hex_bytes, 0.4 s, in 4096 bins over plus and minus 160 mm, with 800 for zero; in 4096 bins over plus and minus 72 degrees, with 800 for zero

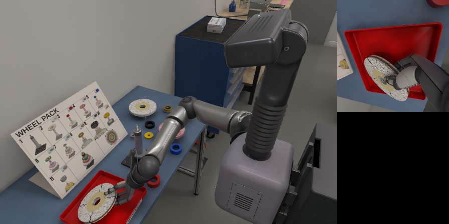R -214 744 522, -96 22 -17, 22 98 4, 7, tips 14 31 104, 16 51 104, 3 50 106, -10 48 102. Base. Camera 806, 0 59 81, 100 0 0

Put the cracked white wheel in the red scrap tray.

8068D784D64B801807FFF7E37FD811800800800800800800800800800800800800
